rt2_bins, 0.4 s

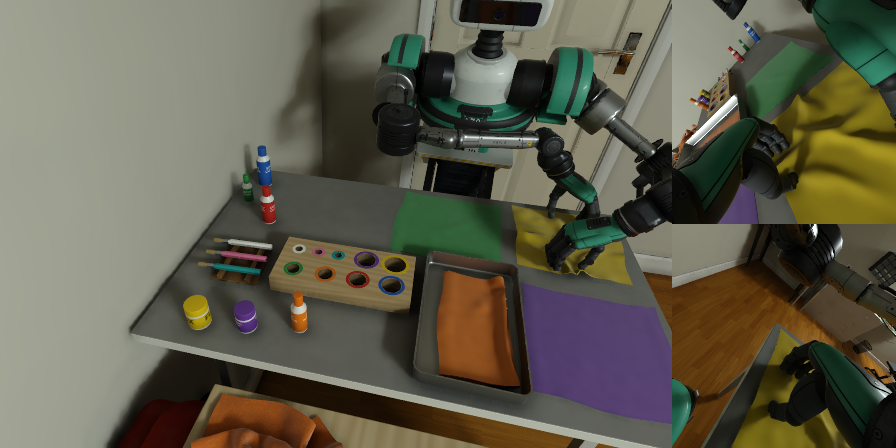R 295 260 15, 0 0 -100, -4 100 0, 49, tips 14 15 124, 21 79 125, 4 79 125, -13 79 122, -28 81 110. L 473 244 15, 0 1 -100, 5 100 1, 37, tips 15 -21 124, 21 -73 125, 4 -72 125, -12 -73 122, -28 -75 109. Base. Camera 1253 -58 630, -76 -22 -61, -28 96 1

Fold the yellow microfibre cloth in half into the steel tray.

0 128 128 129 128 128 128 178 129 139 127 128 120 128 128 122 128 128 120 128 128 122 128 128 128 128 128 128 128 188 128 123 128 127 135 128 128 135 127 128 134 128 128 133 128 128 128 128
